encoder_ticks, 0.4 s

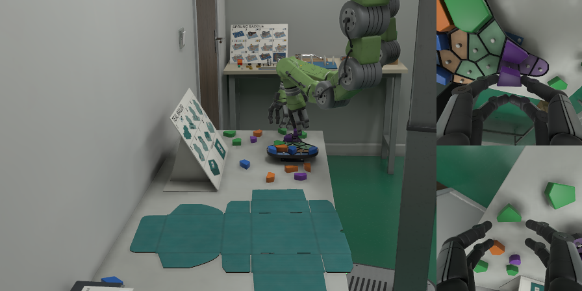R joints 24 -9 43 64 154 117 -24, 488 -320 52, 14 18 -97, -78 62 0, 57, tips 18 -37 147, 18 36 147, -18 36 147, -18 -37 147. L joints -45 2 41 60 143 134 -61, 352 -154 92, -20 -11 -97, 50 -86 0, 34, tips 18 25 146, 18 -25 146, -18 -7 142, -18 7 141. Torso joints 764. Base. Camera -133 1894 769, 36 -87 -34, -93 -37 -3
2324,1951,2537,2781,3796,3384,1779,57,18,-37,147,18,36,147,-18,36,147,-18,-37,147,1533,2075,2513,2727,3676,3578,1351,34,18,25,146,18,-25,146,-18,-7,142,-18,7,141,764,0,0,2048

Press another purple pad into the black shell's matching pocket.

2323,1952,2536,2780,3796,3382,1778,57,18,-37,147,18,36,147,-18,37,147,-18,-37,147,1536,2074,2511,2731,3682,3574,1355,19,19,10,141,17,-4,139,-18,-5,141,-18,5,141,764,0,0,2048
